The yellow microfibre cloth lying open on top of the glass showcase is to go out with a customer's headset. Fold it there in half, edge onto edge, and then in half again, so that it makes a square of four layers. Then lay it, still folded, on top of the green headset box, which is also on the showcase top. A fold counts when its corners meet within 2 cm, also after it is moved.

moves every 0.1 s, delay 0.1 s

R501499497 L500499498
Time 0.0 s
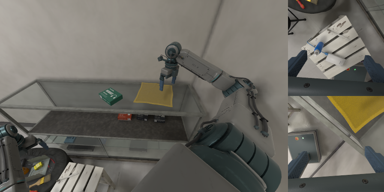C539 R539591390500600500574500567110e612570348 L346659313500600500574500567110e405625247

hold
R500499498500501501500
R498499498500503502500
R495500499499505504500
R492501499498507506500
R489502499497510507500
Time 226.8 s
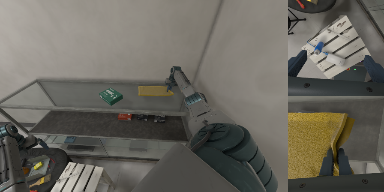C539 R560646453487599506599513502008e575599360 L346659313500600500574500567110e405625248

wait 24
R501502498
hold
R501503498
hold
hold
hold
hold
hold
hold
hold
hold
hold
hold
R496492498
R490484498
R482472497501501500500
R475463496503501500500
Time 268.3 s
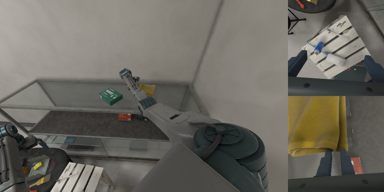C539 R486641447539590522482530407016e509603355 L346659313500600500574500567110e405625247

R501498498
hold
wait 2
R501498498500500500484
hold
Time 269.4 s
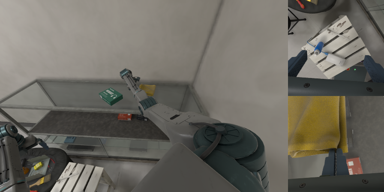C539 R487641447539590521482530407002e509603356 L346659313500600500574500567110e406625247

hold
R499497496
R499496493
R498496491
R499497491
R499497492
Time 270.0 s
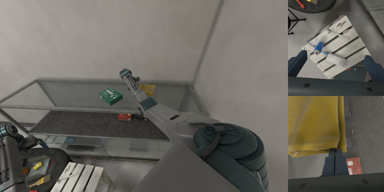C539 R487641445539590521482530407002e510605354 L346659313500600500574500567110e406625247

R499498493
R499499494
hold
hold
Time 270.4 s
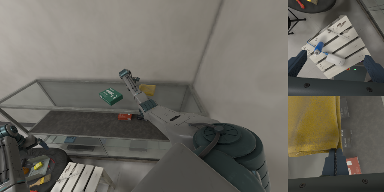C539 R486640444539590521482530407002e510606354 L346659313500600500574500567110e406625247

hold
hold
hold
R500498499501500500511
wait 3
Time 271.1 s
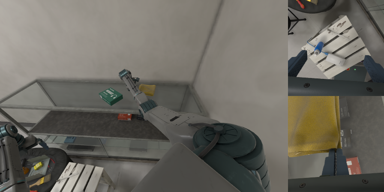C539 R486641443539589522482531407002e510606354 L346659313500600500574500567110e405625247

hold
R501498498
R498498498
R494498499
R488497501
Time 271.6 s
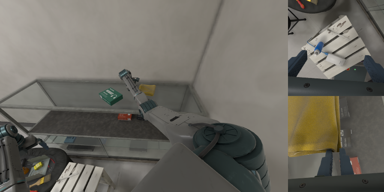C539 R486641443539589522482531407013e509606354 L346659313500600500574500567110e405625247

R485496502
R486491504500499502500
R489484506502497506500
R494482506502497507500
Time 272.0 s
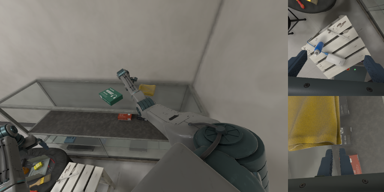C539 R481640445538590522482531407013e506602355 L346659313500600500574500567110e406625247

R498486503
hold
R500497499
hold
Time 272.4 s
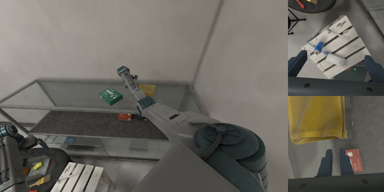C539 R480636446533591524482531407013e507602355 L346659313500600500574500567110e405625247

hold
R500498498
hold
R501495498500498501540
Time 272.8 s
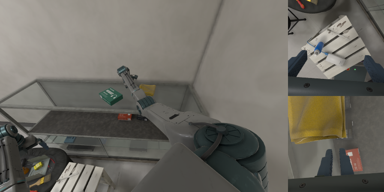C539 R480636446533591524482531407013e507601355 L346659313500600500574500567110e406625247

R502491499499493501540
R503485501498488501540
R505480502497483501540
R506477502496480502540
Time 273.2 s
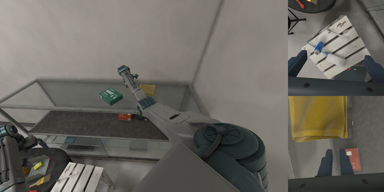C539 R480634447530592525488530405013e508602355 L346659313500600500574500567110e406625247

R509478502496478502540
R513482502495477502523
R516487502495477502500
R520491502495477502500
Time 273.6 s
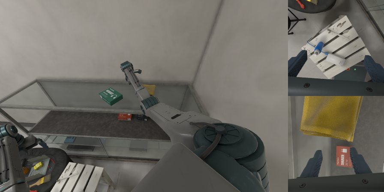C539 R483627448521594527514525404053e515603358 L346659313500600500574500567110e406625247

R521492502496477503500
R522493502496478503500
R521493502496478502500
R521493502495478502500
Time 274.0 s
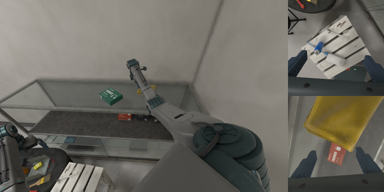C539 R489625449512596527535521409076e522605359 L346659313500600500574500567110e405625247

R521492502495477502500
R522493502495477502500
R522495502496477502500
R523497502496478502500
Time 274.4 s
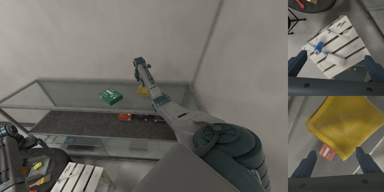C539 R496623451503597523558517420076e530604361 L346659313500600500574500567110e405625247

R524500501496478502500
R525502500495478503500
R526503500495478502500
R526502500496478502500
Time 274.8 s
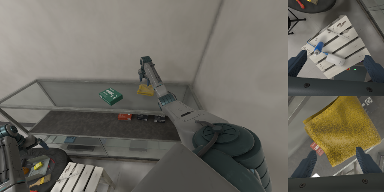C539 R504623452495598518576515437076e538602363 L346659313500600500574500567110e405625247

R525502500496477502500
R525503500496477502500
R525503500495477503500
R523502500496480502500
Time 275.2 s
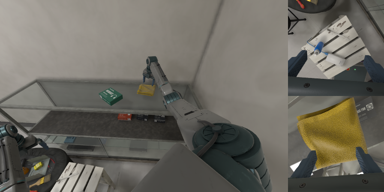C539 R512625452489599511590514458076e545600364 L346659313500600500574500567110e405625247

R520501499497483502500
R513501499498488501500
R507500498
hold
